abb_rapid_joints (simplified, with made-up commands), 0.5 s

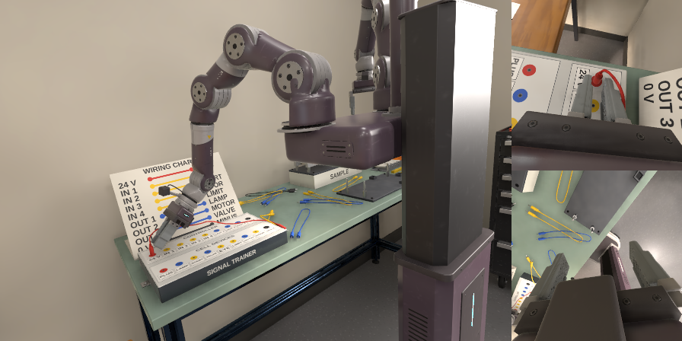R joints 41 8 15 116 0 41 3, 302 -399 1182, 0 0 -100, -71 -71 0, 94. L joints 20 56 51 59 82 -45 163, 409 479 897, 1 75 -66, 100 0 0, 17. Torso joints 872. Base. Camera -383 631 1240, 81 -54 -22, -57 -81 -12
T_ROB_R: MoveAbsJ [41.5,7.6,15.0,115.9,0.2,41.4,3.3], v10, fine, tool0;
T_ROB_R: g_MoveTo 94.0;
T_ROB_L: MoveAbsJ [19.5,56.2,51.5,59.3,81.9,-45.2,163.1], v10, fine, tool0;
T_ROB_L: g_MoveTo 17.5;
Set_torso [872.2];
Set_base [0.0,0.0,0.0];

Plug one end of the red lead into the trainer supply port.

T_ROB_L: MoveAbsJ [16.6,35.5,54.2,76.8,82.7,-37.5,154.9], v200, fine, tool0;
T_ROB_L: g_MoveTo 20.5;
Set_base [0.0,0.1,0.0];
